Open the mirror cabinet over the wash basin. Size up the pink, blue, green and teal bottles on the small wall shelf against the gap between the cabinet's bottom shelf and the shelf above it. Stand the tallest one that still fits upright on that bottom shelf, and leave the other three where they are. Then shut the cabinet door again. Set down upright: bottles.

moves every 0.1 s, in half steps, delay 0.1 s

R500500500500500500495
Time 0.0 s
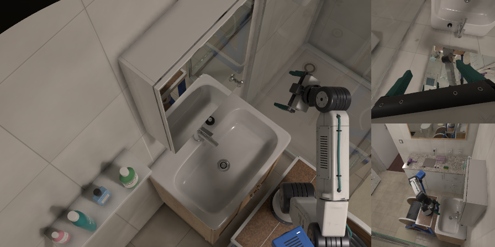C568 R571815407457573553455534417110

R486500498502496498500
R463502496503492494490
R441506493507486487500
R422510489510478483494
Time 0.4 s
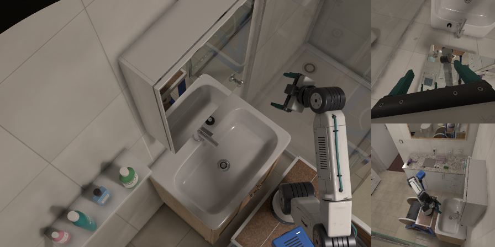C568 R565815406457574552460537416100

R410512490516470478500
R405516497523462473495
R416520504529456473500
R436520507531452472495
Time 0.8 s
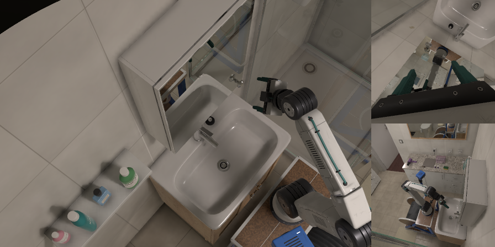C568 R546818405458574553490554416089

R461520512533452470500
R480520518533452470495
R492520521533452470500
R499520522531454470495
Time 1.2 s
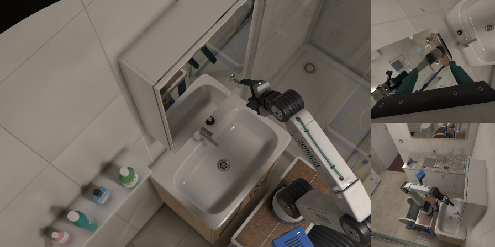C568 R538823408455570555532570436079

R502520522531456470500
R505522524529456471495
R506522521529456471500
R507524523529458471494
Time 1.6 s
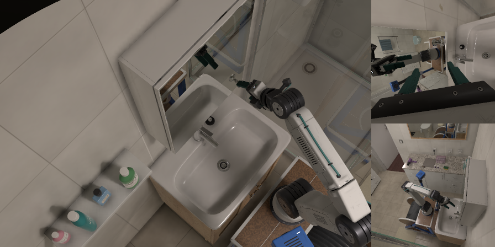C568 R539828413452568555565570469069

R508522521527458469500
R509526523527458469495
R511526523527458469500
R511526523524458467495
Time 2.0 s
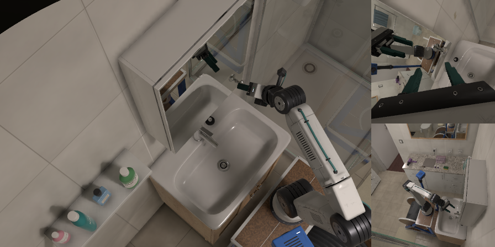C568 R540832418450568554582558502058

R511528523522456467500
R510528521523454469495
R510528521523454471500
R508530521521454473500
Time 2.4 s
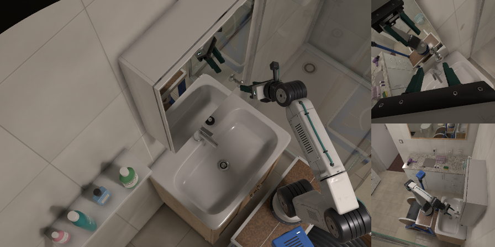C568 R543839423450571549585530544048

R508528521520456478500
R506526519518460482500
R506520515517466486500
R503514512515470492500
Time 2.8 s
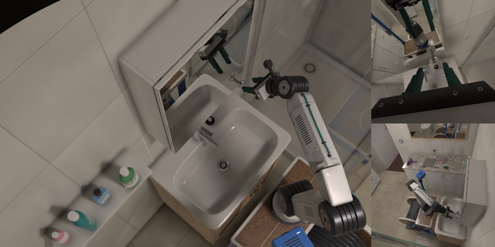C568 R545845427446573543569509572048

R503508508512476497500
R500504504510482497500
R500502502506488499500
hold
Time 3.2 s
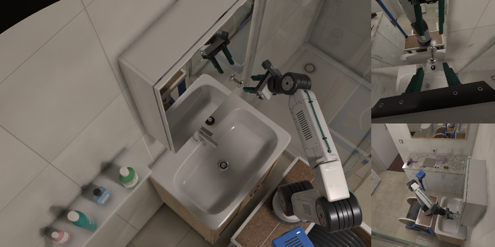C568 R545847429442571540557501582048

hold
R498502500
R487516508
R474530515
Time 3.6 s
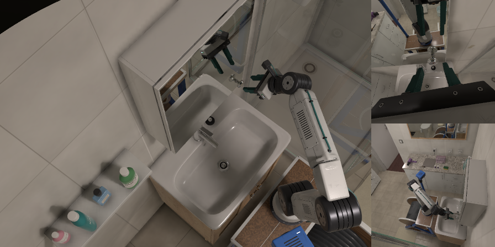C568 R544847429441571539555500583048

R468536520
R470534520
R474530517
R479522512
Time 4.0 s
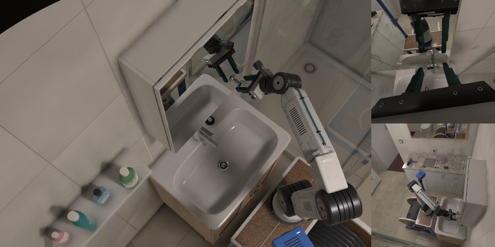C568 R538855434441571539555500583048

R489512505
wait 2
R502500500500500500460
R500500500500500500460
R500500500500500500460
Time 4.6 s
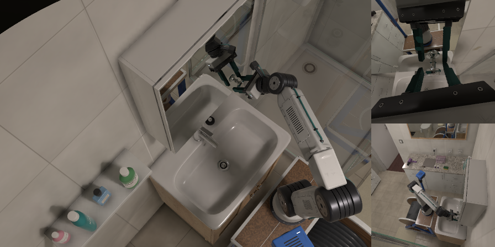C568 R536857435441571539555500583048

hold
R500500500500498500465
hold
R502500498500500500500
R509500491500502498500
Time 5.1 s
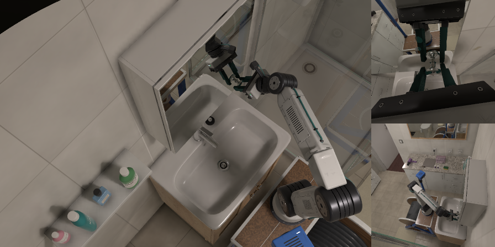C568 R536857435441571539555500583035

R516500484500506498500
R523500475500510498500
R530500466498512498500
R537500456498516496500
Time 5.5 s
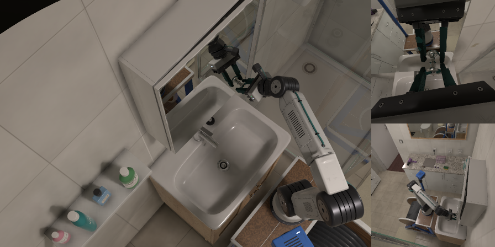C568 R538857433443571541558500581035

R542500447498518496500
R547500434496520496500
R550500426495522494500
R547500418493524495500
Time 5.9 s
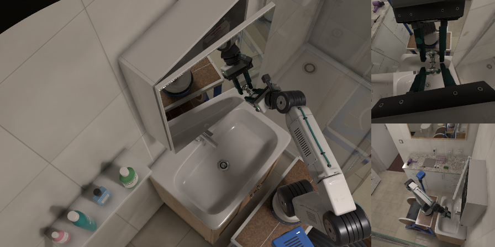C568 R548857420453573549572500569035

R543500417494522497500
R535500420494520497500
R529500422494518497500
R522500429494516499500
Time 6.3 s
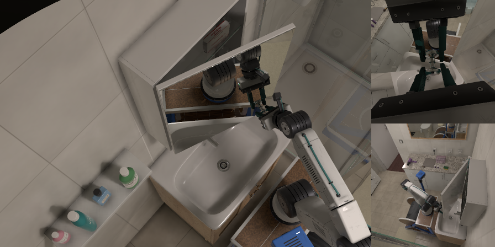C568 R557858405465576555584499554035

R519500433494514499500
R513500440494512499500
R512500442494510501500
R510500445494508501500
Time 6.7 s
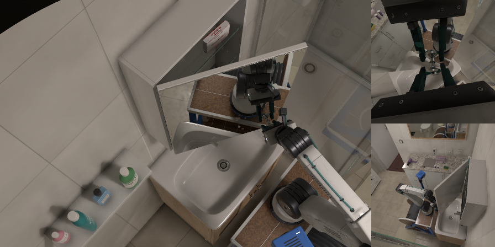C568 R562858390477578558592499538035

R508500445494508499500
R506498447494508499500
R504498449494506501500
R502498449494506501500
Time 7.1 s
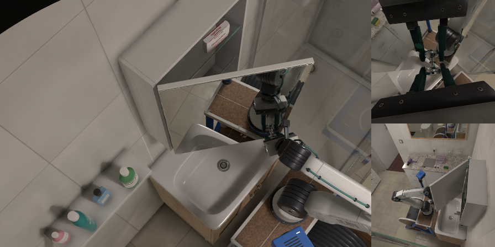C568 R564858378485580558597499526035

R502498447494508501500
R500498446494508501500
R498498444494508501500
R497498440494510501500
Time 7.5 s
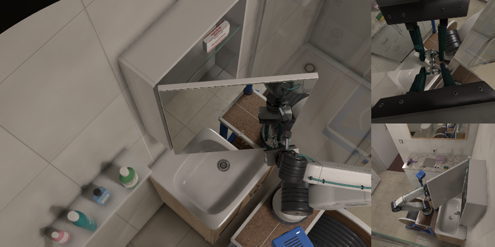C568 R565858369491581558599499516035

R495498438494510501500
R493498436492510501500
R491498437492510499500
R489498441494510499500
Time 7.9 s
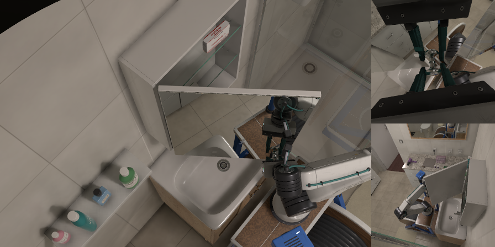C568 R564858355499583556600500501035

R488498447496508498500
R489498453496506498500
R490498463496504498500
R493498477
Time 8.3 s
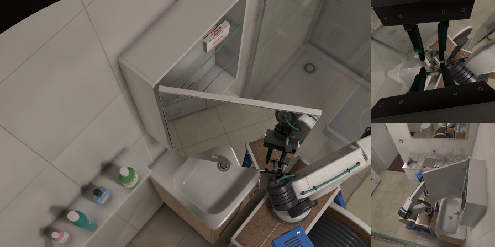C568 R563858345505584554600500491035

hold
hold
hold
R498498498498494500516
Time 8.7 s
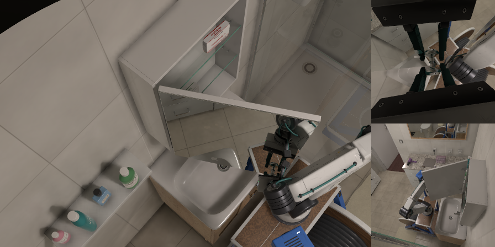C568 R562858341507585553599500487035

hold
R498498498500494500500
R500500498
R500496496496494500500
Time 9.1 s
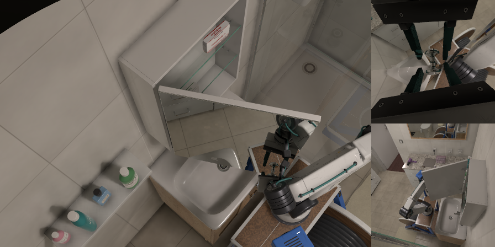C568 R561858341506585552599500489051

R499488494490492501500
R501480492484488500500
R501474488478484500500
R490468483478480500500
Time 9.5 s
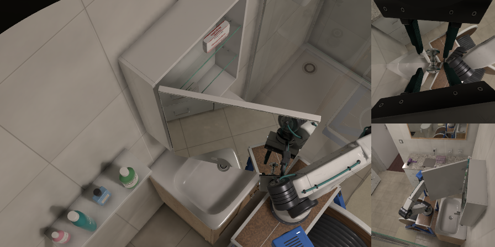C568 R561854340502590545600500496051

R476460481486476500500
R453456477498476500500
R431454474510478503500
R414456470521480504500
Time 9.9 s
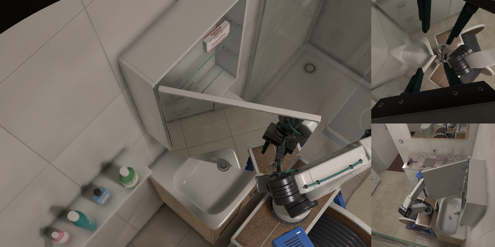C568 R554845335495592538599500514051

R408462468527480505500
R406468466529482507505
R407470462529484509500
R407470458529486509510
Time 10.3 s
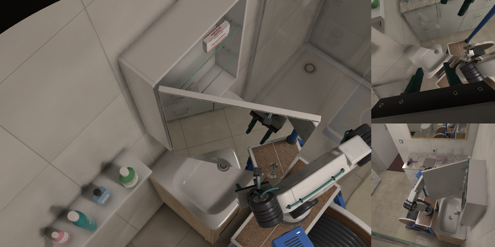C568 R534837328485583554596500527051

R406472456527486509500
R406474456523486509515
R408474456521488510500
R408478454519490510505
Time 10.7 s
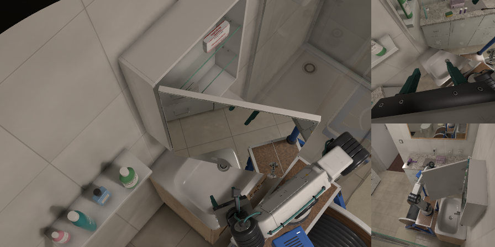C568 R513831318474570566593500537066

R408480454517492510500
R406484456515494508506
R407492460513498507500
R406502466511502505505
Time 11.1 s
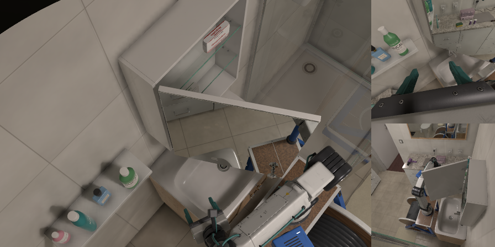C568 R495827309467561572591500541077

R402508473511504505500
R401516483513502507505
R403524499513498507500
R407532517515496506505
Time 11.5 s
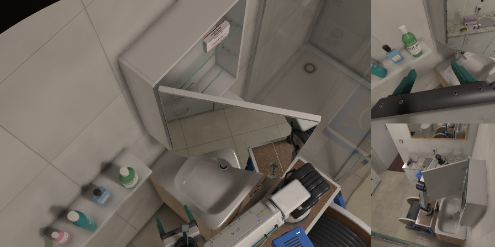C568 R471830304466552578592500539087

R415540534515492506500
R425542545513488507500
R436536554513486507500
R448528554511488507500
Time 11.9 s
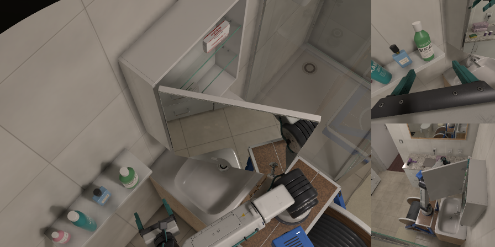C568 R453838311459542581589500545092

R458518551509488507500
R467510544507490505500
R476504537504492504500
R485500526502494502500
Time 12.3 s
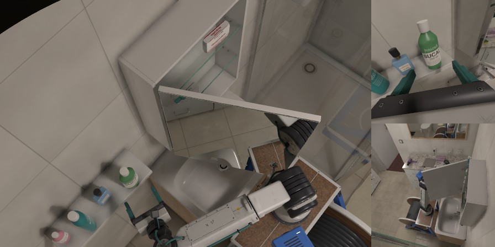C568 R443842322452535580586500552092

R495500513
hold
hold
hold
R490504517
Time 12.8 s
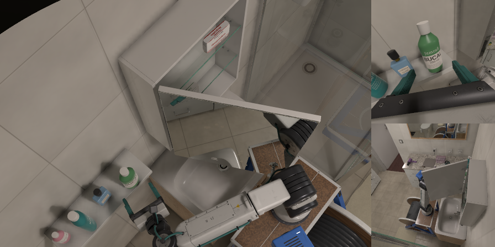C568 R442842324450535579585500553092

R478508535
R471510546
R469508548
R471506546
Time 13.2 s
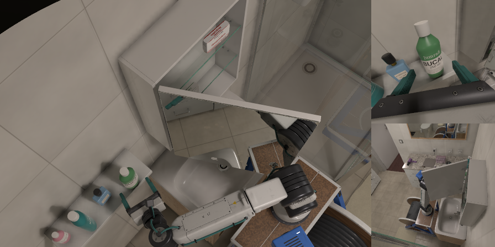C568 R438843330450535579585500553092

R476504539
R481502530
R485500524
R491500513
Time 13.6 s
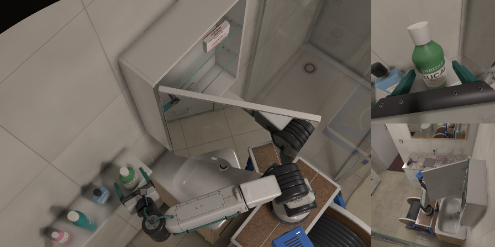C568 R432844339450535579585500553092

hold
R500500500
R502498500500500500460
R500500500500500500460
R500500500500500500460
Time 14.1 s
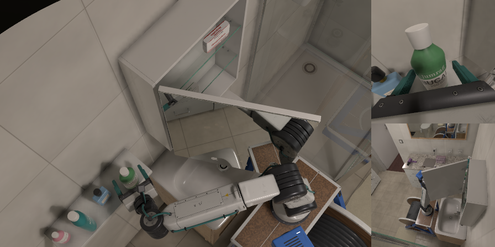C568 R431844341450535579585500553092

R500500500500500500460
R500500500500500500460
R500500500500500500490
R500500500500500500490
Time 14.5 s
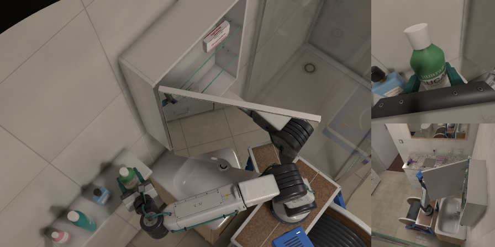C568 R431844341450535579585500553056

R500500500500500500490
R502498500
R504488496
R507476489
R516470478
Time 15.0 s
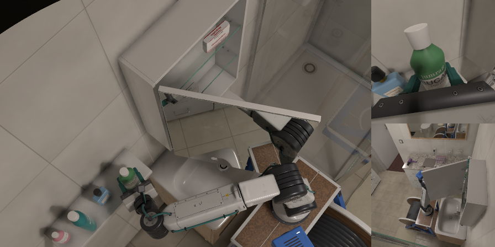C568 R432844341450535579585500553056

R522470465
R527472455
R531478452
R529484456
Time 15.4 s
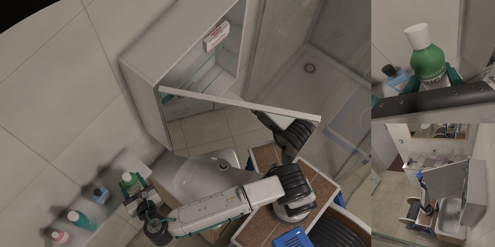C568 R436838333450535579585500553056

R522492465
R512496483
hold
R500498500
